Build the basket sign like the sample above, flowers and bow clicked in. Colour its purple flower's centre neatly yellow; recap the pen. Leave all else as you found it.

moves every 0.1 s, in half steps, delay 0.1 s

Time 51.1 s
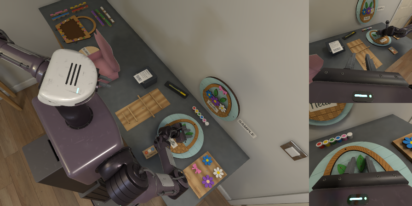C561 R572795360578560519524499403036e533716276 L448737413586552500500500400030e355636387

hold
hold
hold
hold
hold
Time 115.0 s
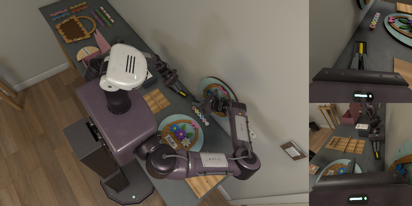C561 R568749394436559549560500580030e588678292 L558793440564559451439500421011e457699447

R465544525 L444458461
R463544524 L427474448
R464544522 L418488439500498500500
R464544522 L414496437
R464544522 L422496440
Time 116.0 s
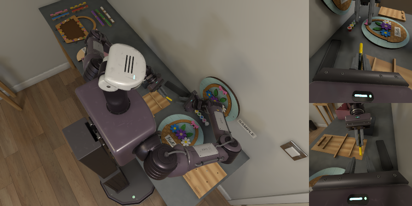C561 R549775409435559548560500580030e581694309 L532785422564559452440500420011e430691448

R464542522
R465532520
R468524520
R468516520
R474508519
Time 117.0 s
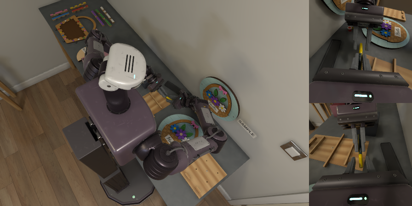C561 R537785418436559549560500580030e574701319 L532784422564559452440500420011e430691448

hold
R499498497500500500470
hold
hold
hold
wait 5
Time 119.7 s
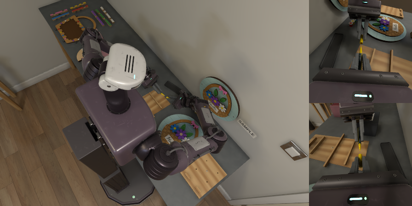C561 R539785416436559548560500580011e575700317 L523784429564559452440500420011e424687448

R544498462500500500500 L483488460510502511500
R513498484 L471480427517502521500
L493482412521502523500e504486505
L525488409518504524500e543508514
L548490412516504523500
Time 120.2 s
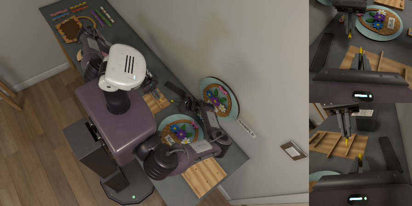C561 R545785412436560548560500580011e577699314 L522781411552575460438501421011e425684449

L555492412517502521500
L553492411517502521500
L550488411517504521500
L548488412519504522500
L548490412519502522500
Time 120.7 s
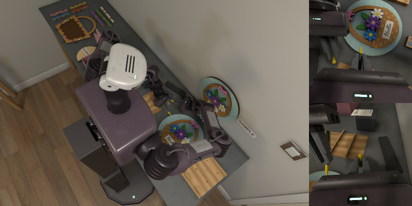C561 R545785412436559548560500580011e577699314 L536779387534590472436501423011e455694449

L550488411517502521500e661514454
L552488412517502521500e661504435
L547492416517502521500
L540498423516502520500
L525516447510502514500
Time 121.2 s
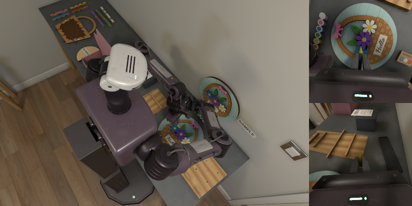C561 R545785412436559548560500580011e577699314 L550777365515598487434501425011e494696431

L510532473
L501526491
hold
hold
hold
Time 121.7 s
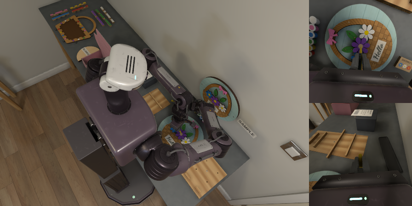C561 R545785412436559548560500580011e577699314 L551782362513599489434500425011e498698426

L497508501
L495514504
L495514504
L496510502
hold
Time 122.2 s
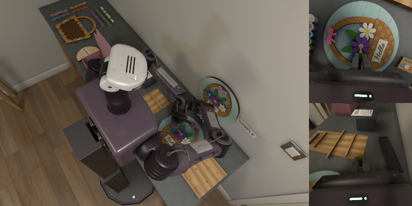C561 R545785412436559548560500580011e577699314 L551785363513598489434500425011e497699426

L497500498
L496500495
L499500494
hold
L501500498
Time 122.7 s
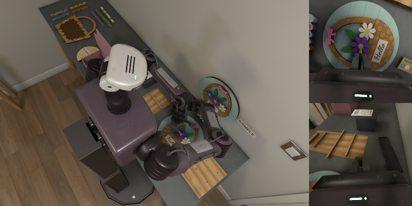C561 R545785412436559548560500580011e577699314 L551785362513598489434500425011e497699426

hold
L502500501
L501500503
L498500506
L497500505
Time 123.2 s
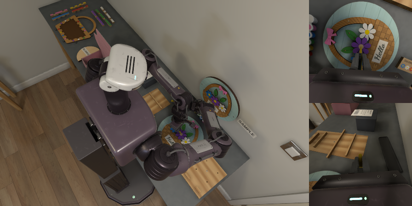C561 R545785412436559548560500580011e577699314 L552785362513598488434500425011e497699426

L493500503
L491500499
L492500497
L494500494
L497500493
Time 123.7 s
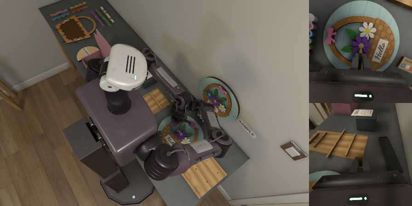C561 R545785412436559548560500580011e577699314 L551785363513598489434500425011e497699426

L500500493
L502500494
L504500498
L504500500
L504500505
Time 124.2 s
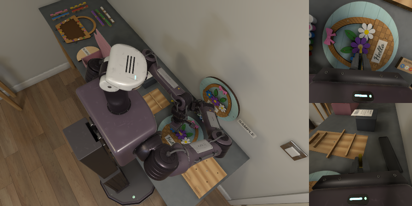C561 R545785412436559548560500580011e577699314 L552785362513598489434500425011e498699425

L501500506
L497500508
L495500508
L492500505
L490500501
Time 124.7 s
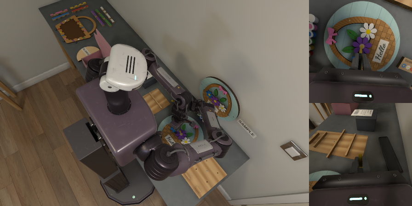C561 R545785412436559548560500580011e577699314 L552785363513598488434500425011e497699427

L489500495
L491500492
L497500491
L501500491
L504500493
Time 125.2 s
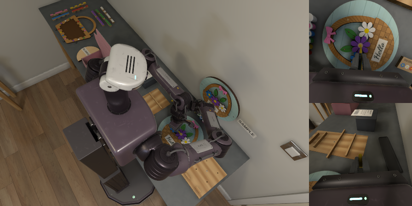C561 R545785412436559548560500580011e577699314 L550785362513598489434500425011e497699426

L508500495
L507500500
L504500505
L502500508
L500500512
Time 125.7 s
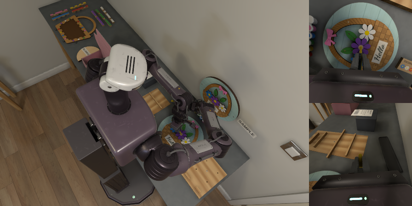C561 R545785412436559548560500580011e577699314 L552785362513598488434500425011e498699426

L493500510
L490500505
L488500500
L488500497
hold
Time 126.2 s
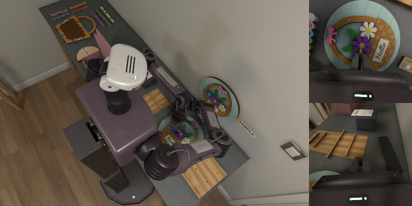C561 R545785412436559548560500580011e577699314 L551785363514598489434500425011e496699427

hold
hold
L496500495
L497500491
L499500487
L503500488
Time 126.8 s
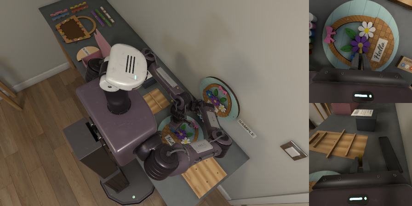C561 R545785412436559548560500580011e577699314 L550785362513598489434500425011e497699426

L507500493
L508500498
L508500503
L506500506
L503500509
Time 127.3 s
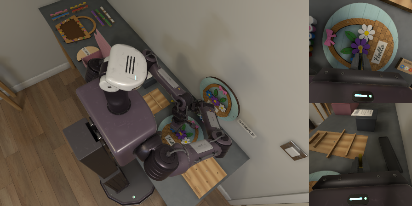C561 R545785412436559548560500580011e577699314 L552785361513598488434500425011e498699425

L498500511
L493500510
L490500508
L488500504
L487500499
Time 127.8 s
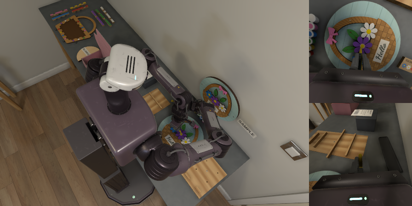C561 R545785412436559548560500580011e577699314 L551785364514598489434500425011e496699427

L487500494
L491500492
L495500490
L498500489
L502500489
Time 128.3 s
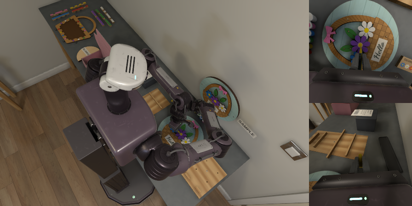C561 R545785412436559548560500580011e577699314 L550785362513598489434500425011e497699426

L504500491
L507500493
L508500498
L508500503
L507500504
